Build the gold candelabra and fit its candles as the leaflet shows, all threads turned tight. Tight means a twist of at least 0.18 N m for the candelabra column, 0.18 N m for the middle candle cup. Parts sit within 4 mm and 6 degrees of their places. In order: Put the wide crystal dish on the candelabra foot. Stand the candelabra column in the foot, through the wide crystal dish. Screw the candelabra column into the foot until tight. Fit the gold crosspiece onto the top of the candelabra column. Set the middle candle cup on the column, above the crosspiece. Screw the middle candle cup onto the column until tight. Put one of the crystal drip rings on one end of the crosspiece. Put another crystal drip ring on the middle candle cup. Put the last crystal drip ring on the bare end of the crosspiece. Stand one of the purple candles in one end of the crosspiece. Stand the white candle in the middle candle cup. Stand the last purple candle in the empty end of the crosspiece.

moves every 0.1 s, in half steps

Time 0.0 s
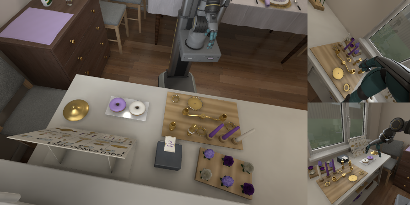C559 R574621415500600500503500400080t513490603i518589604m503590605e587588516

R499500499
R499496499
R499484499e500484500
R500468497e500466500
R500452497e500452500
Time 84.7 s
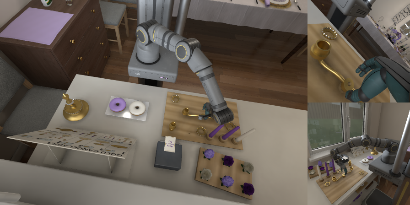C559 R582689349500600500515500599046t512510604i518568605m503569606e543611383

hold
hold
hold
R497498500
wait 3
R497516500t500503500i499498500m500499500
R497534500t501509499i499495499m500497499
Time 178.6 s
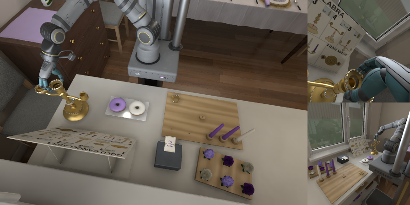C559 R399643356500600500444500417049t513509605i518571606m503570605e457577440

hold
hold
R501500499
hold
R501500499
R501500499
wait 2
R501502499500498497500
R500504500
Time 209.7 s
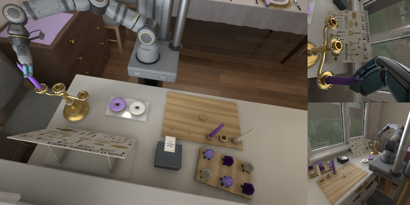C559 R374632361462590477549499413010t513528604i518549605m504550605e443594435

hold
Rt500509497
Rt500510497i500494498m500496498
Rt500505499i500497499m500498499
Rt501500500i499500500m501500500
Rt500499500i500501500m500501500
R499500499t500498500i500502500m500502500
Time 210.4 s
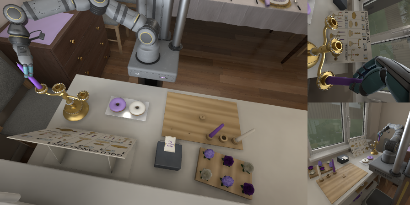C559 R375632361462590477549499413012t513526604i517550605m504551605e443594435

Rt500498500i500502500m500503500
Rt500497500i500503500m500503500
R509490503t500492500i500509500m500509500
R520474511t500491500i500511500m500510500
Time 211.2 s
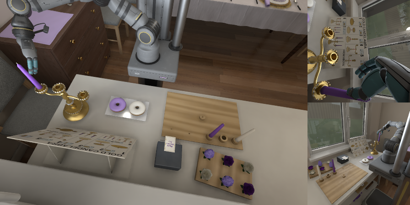C559 R385624361462590477551499414035t513515604i518563605m504563605e448586440

R591486435500490500500
R603496419500488500500
R610502411500486500500
R614508410500486500500
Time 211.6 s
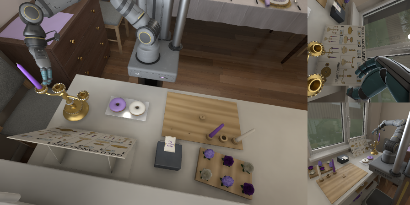C559 R404623346464589474557499418036t513515604i518563605m504563605e453580439

R619510411500486500500
R619512414499486499500
R622514417499486499500
R623516421500486500500
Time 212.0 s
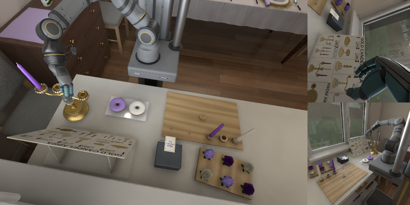C559 R427626330467589470564499423036t513515604i518563605m504563605e457576433

R626516426500486500500
R628516431500486500500
R630518438499488499500
R633518443500488500500
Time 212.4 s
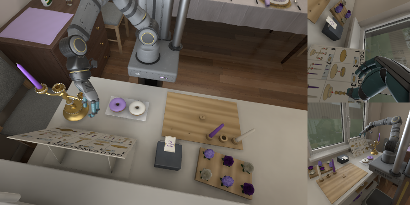C559 R451629317469589468570499429036t513515604i518563605m504563605e461573425

R636520449500488500500
R639518454499488501500
R640518461497488500500
R640518470499490499500
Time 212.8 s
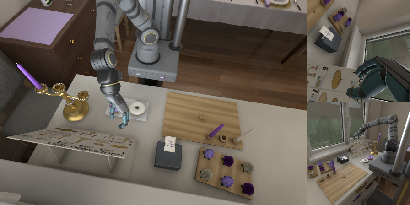C559 R478633308471589465576499435036t513515604i518563605m504563605e468570416

R642518477500490500500
R644518484500490500500
R644518492500490500500
R644518501499492499500
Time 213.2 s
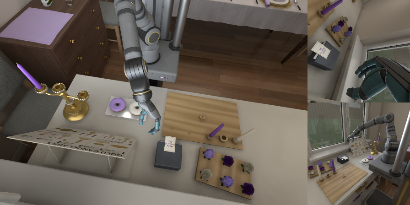C559 R505637306473589464579499439036t513515604i518563605m504563605e478567409

R645516506499492499500
R645516512500494500500
R645514518500494500500
R645514523499494501500
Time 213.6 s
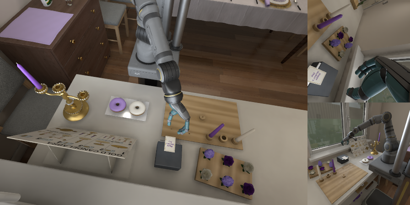C559 R532640308474589462582499442036t513515604i518563605m504563605e492565405

R644514531
R644514533500496500500
R644514539499496499500
R643516540
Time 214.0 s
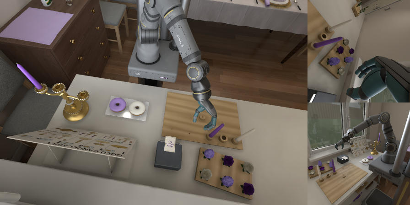C559 R559643314475589461583499444036t513515604i518563605m504563605e507566404

R643514543499496499500
R642514545e568524489
R640516546
R639518542500500500500
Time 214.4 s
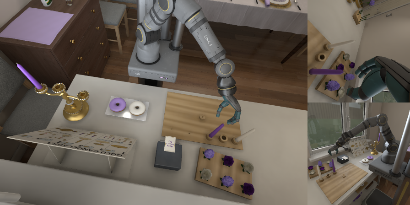C559 R586646322475588461584499445036t513515604i518563605m504563605e520570402

R639520539
R638524536
R637530527
R632536517499500499500
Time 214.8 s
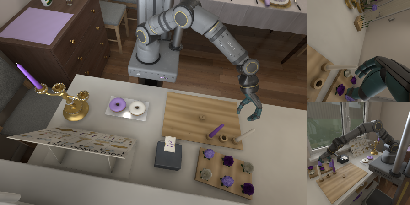C559 R613651328475588461584500445036t513515604i518563605m504563605e536581399

R613544499
R587552480
R551554466499502499500
R516548463
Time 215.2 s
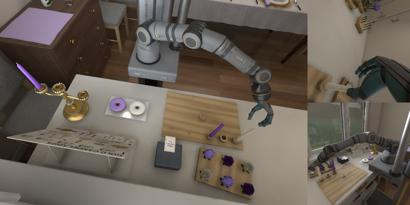C559 R628661325474588461583499444036t513515604i518563605m504563605e549601395

R498534470
R492516482
R496504493
hold
hold
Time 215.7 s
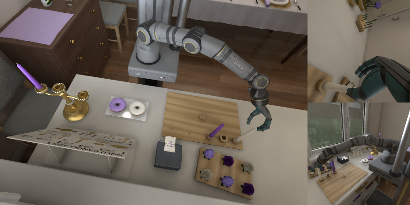C559 R628664322474588460583499444036t513515604i518563605m504563605e550606393

hold
hold
R494498500
hold
hold
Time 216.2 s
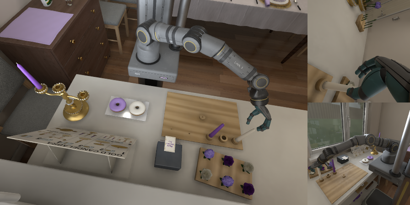C559 R627664322475588460583499444036t513515604i518563605m504563605e550605393

R497498500
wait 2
R491510492t500502500i500498500m500498500
R485522484t501510498i500494499m500496499
R481532477t500503500i500498500m500498500
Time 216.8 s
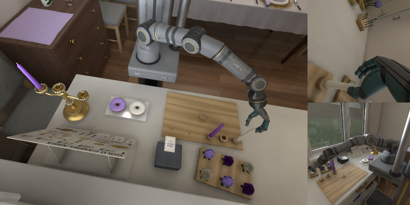C559 R626666320475588460583499444028t513520604i518560605m504561605e550606392

R481532474500498500500t500506499i500497499m500498499
R484528476t501515496i500490498m500494498
R487520482t500502500i500499500m500499500
Rt501509498i500494499m500496499
